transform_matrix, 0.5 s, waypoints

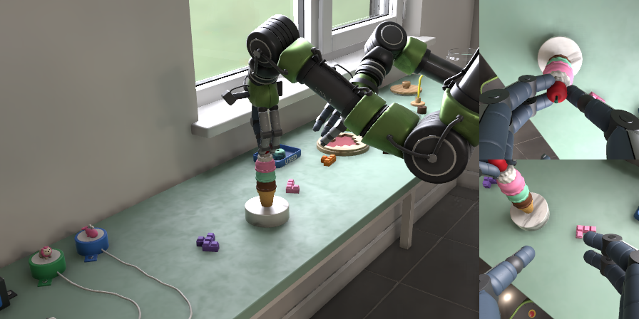R 534 142 162, 47 40 -79, 64 -77 0, 53, tips 0 -36 145, 12 34 146, -12 35 147. L 590 281 166, -3 1 -100, 87 -50 -3, 10, tips 0 14 144, 12 -13 146, -12 -13 146. Camera -95 1102 573, 63 -68 -38, -75 -66 -5
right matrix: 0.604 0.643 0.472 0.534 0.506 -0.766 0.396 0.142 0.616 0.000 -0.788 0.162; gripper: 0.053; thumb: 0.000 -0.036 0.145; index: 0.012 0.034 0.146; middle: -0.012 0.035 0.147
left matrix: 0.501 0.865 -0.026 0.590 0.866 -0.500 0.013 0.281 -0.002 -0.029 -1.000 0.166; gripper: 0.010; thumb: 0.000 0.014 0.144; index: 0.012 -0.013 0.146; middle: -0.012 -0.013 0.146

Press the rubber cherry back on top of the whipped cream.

right matrix: 0.604 0.643 0.472 0.534 0.506 -0.766 0.396 0.141 0.616 0.000 -0.788 0.162; thumb: 0.000 -0.035 0.145; index: 0.012 0.035 0.146
left matrix: 0.501 0.865 -0.028 0.589 0.865 -0.501 0.013 0.280 -0.002 -0.031 -1.000 0.155; gripper: 0.000; thumb: 0.000 -0.011 0.131; index: 0.012 0.006 0.137; middle: -0.012 0.007 0.137
